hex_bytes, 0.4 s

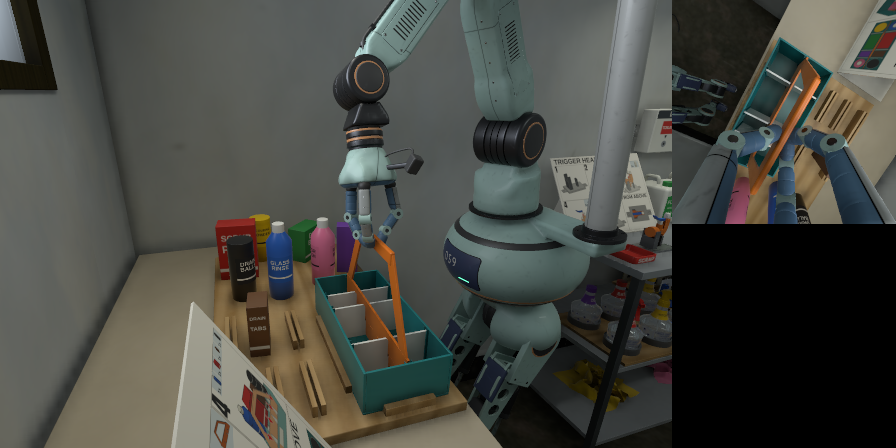R 60 231 573, 8 96 -25, -96 1 -28, 3, tips 0 -11 145, 5 7 144, -5 7 143. Base. Camera 455, 0 33 94, 100 0 0

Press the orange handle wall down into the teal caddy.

7E380186A800800800CA9800800800800800800800800800800800800
